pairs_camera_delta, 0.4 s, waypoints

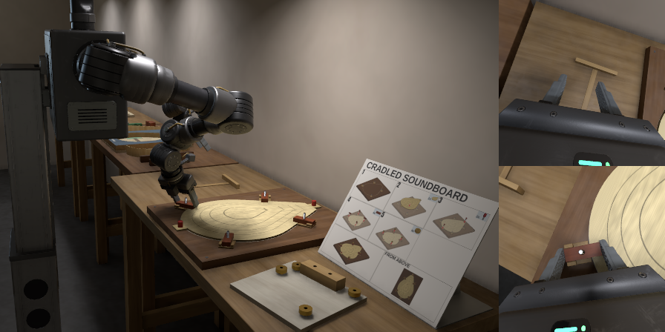R -211 118 1650, 21 69 69, 90 14 -42, 65. L -184 -80 1995, 49 71 51, 52 23 -82, 56. Base. Camera 593, 4 -97 -26

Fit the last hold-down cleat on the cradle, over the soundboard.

R: position x=+0 y=+1 z=+0 grip=+12 | L: position x=+0 y=+0 z=+0 | base forward=+0 left=+0 turn_left=+0.0
